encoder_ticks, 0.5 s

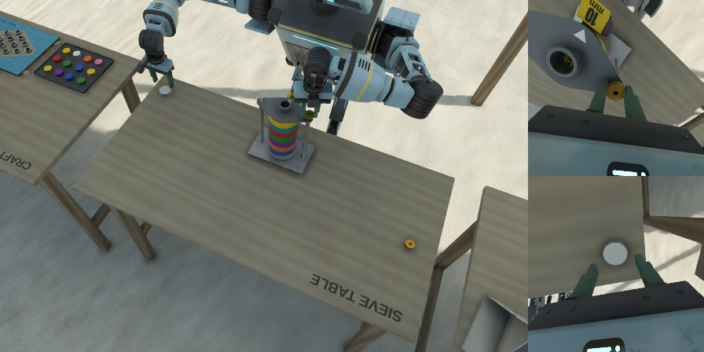R joints 134 97 -112 107 86 -83 11, 367 -559 57, 0 0 -100, 0 -100 0, 66. L joints 134 27 -81 106 107 -101 -76, 440 86 260, 0 0 -100, -38 92 0, 29. Torso joints 367. Base. Camera 1266 298 1241, -48 -21 -85, -42 91 1
3576,3150,775,3266,3026,1099,2167,66,3576,2360,1130,3258,3269,897,1186,29,367,0,0,2048

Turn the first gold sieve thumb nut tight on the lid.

3577,3151,776,3266,3026,1098,2167,66,3524,2354,1192,3259,3239,850,485,0,366,0,0,2048
